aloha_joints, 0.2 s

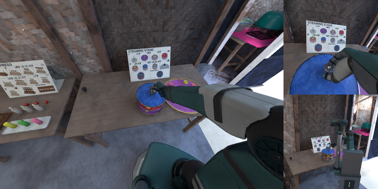R joints -36 3 134 -4 45, 432 314 180, -1 52 -85, 100 3 0, 24, tips 15 26 124, 21 66 125, 4 65 125. Torso joints 565. Base. Head 24 53. Camera 8 204 708, 55 25 -80, 41 -91 0
[-0.629, 0.052, 2.343, -0.075, 0.790, 0.25, 0.015, 0.026, 0.124, 0.021, 0.066, 0.125, 0.004, 0.065, 0.125, 0.565, 0.000, 0.000, 0.000, 0.422, 0.921]

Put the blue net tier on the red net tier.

[-0.628, 0.064, 2.350, -0.093, 0.790, 0.10, 0.016, 0.040, 0.121, 0.021, 0.057, 0.123, 0.004, 0.059, 0.123, 0.565, 0.000, 0.000, 0.000, 0.422, 0.921]
